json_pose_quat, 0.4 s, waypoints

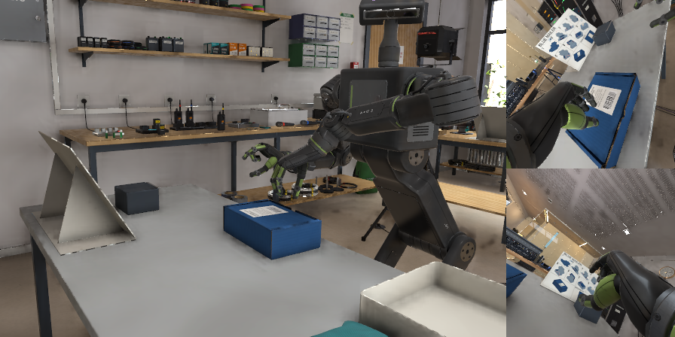R 392 -211 937, 90 7 -43, 43 4 90, 32, tips 15 14 125, 15 79 125, 6 43 74, -10 40 66, -21 39 60. L 415 74 916, 6 -6 -100, -81 58 -9, 21, tips 12 -31 127, 25 -66 123, 2 -69 126, -12 -67 122, -29 -69 110. Base. Camera 1013 1016 1202, -45 -87 -20, -89 46 1
{"right": {"position": [0.392, -0.211, 0.937], "rotation": [0.365, 0.572, 0.621, 0.392], "gripper": 0.032, "thumb": [0.015, 0.014, 0.125], "index": [0.015, 0.079, 0.125], "middle": [0.006, 0.043, 0.074], "ring": [-0.010, 0.040, 0.066], "little": [-0.021, 0.039, 0.060]}, "left": {"position": [0.415, 0.074, 0.916], "rotation": [0.015, -0.459, 0.888, -0.040], "gripper": 0.021, "thumb": [0.012, -0.031, 0.127], "index": [0.025, -0.066, 0.123], "middle": [0.002, -0.069, 0.126], "ring": [-0.012, -0.067, 0.122], "little": [-0.029, -0.069, 0.110]}, "base": [0.000, 0.000, 0.000]}

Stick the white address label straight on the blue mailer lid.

{"right": {"position": [0.392, -0.210, 0.936], "rotation": [0.365, 0.573, 0.621, 0.391], "index": [0.015, 0.080, 0.125], "little": [-0.022, 0.039, 0.059]}, "left": {"position": [0.416, 0.164, 0.946], "rotation": [0.013, -0.462, 0.886, -0.039], "gripper": 0.042, "thumb": [0.012, -0.018, 0.126], "index": [0.023, -0.075, 0.124], "middle": [0.003, -0.075, 0.125], "ring": [-0.013, -0.074, 0.121], "little": [-0.028, -0.076, 0.109]}}
